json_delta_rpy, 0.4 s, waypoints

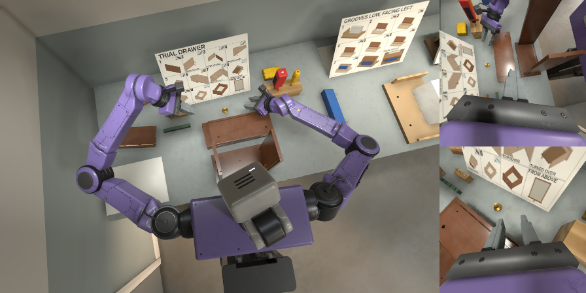R 557 -121 926, 44 55 -71, 76 -65 -2, 35. L 442 140 1190, -12 -62 -78, -98 22 -3, 0. Base. Camera 94 71 2008, 24 -2 -97, -13 -99 -1

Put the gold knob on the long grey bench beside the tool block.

{"right": {"position": {"x": 27.4, "y": 118.1, "z": -40.0}, "rotation": {"roll": -27.8, "pitch": 20.6, "yaw": -9.0}}, "left": {"position": {"x": 2.2, "y": 1.8, "z": -1.1}, "rotation": {"roll": -0.1, "pitch": 0.1, "yaw": 0.0}}}
